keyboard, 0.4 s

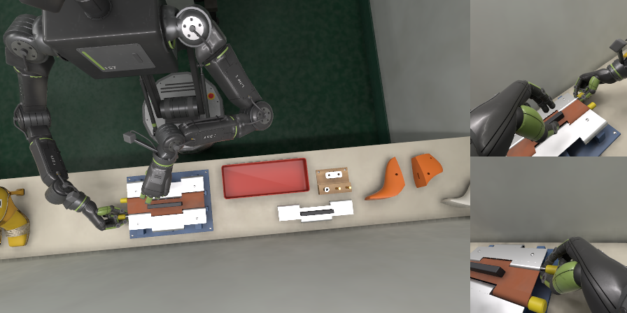R -396 960 -122, 80 60 7, 9 0 -100, 0, tips 17 39 123, 20 57 124, 6 44 67, -9 40 61, -21 40 55. L -276 839 -22, -35 91 -22, 16 29 94, 24, tips 15 -27 125, 24 -66 126, 7 -66 125, -10 -40 66, -21 -39 60. Base. Camera 1861, 0 100 9, 100 0 0

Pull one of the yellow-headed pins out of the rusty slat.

R> a12 s1 j4 thumb 1 7 -5 index 2 -7 -5 middle 0 1 -4 ring 0 0 -2 little -1 0 -2 L> d1
